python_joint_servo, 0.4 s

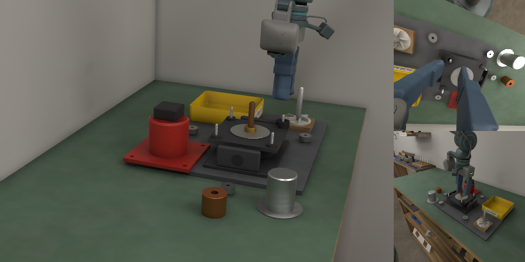R joints -3 32 108 11 42 -22, 545 55 138, -4 13 -99, -28 95 14, 34. Torso joints 256. Camera 40 1086 488, 53 -77 -36, -82 -58 4
arm.servo_j([-0.045, 0.557, 1.880, 0.197, 0.741, -0.391])
arm.gripper.move(0.034)
torso.move(0.256)

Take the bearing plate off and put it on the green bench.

arm.servo_j([-0.136, 0.592, 1.762, 0.168, 0.815, -0.277])
